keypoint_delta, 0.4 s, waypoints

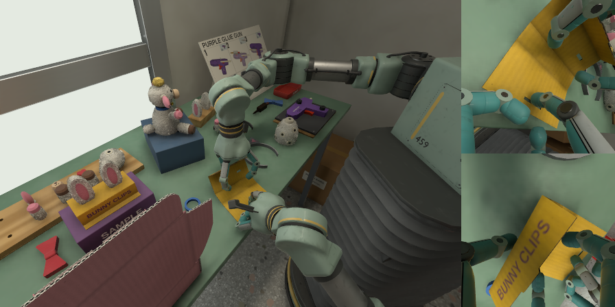R 21 477 439, 8 99 -10, 59 -12 -79, 64, tips 0 -37 143, 35 21 143, -36 21 143. L 69 502 368, -25 64 73, -21 -77 60, 11, tips 0 -2 145, 17 -10 108, -17 -10 108. Base. Camera 516, 1 66 75, 100 -2 0

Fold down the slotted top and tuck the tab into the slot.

R495501507497500505502499498t500496501i500500500m500500500 L516499491492504493492497499t500501501i500500500m500500501 B500500500
